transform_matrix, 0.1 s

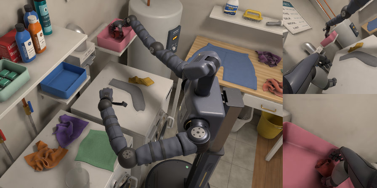R 600 -794 1127, 19 -14 -97, 77 -59 24, 68, tips 15 4 124, 21 87 126, 4 87 125, -13 87 122, -28 89 109. L 541 -123 1091, 6 -43 -90, -12 89 -43, 41, tips 15 -19 124, 21 -75 126, 4 -75 126, -13 -75 122, -28 -78 110. Base. Camera 334 937 2224, 1 -70 -71, -100 -8 6
right matrix: 0.603 0.774 0.192 0.600 0.798 -0.586 -0.141 -0.794 0.003 0.239 -0.971 1.127; gripper: 0.068; thumb: 0.015 0.004 0.124; index: 0.021 0.087 0.126; middle: 0.004 0.087 0.125; ring: -0.013 0.087 0.122; little: -0.028 0.089 0.109
left matrix: -0.992 -0.115 0.055 0.541 -0.128 0.893 -0.431 -0.123 0.000 -0.435 -0.901 1.091; gripper: 0.041; thumb: 0.015 -0.019 0.124; index: 0.021 -0.075 0.126; middle: 0.004 -0.075 0.126; ring: -0.013 -0.075 0.122; little: -0.028 -0.078 0.110
base: 0.000 0.000 0.000

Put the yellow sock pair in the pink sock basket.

right matrix: 0.603 0.770 0.208 0.601 0.798 -0.581 -0.158 -0.793 -0.001 0.262 -0.965 1.151; gripper: 0.070; thumb: 0.015 0.004 0.125; index: 0.021 0.089 0.126; middle: 0.004 0.089 0.125; ring: -0.013 0.089 0.122; little: -0.028 0.091 0.108
left matrix: -0.992 -0.115 0.056 0.540 -0.128 0.893 -0.431 -0.123 0.000 -0.435 -0.900 1.092; thumb: 0.015 -0.018 0.124; middle: 0.004 -0.075 0.125; little: -0.028 -0.077 0.109
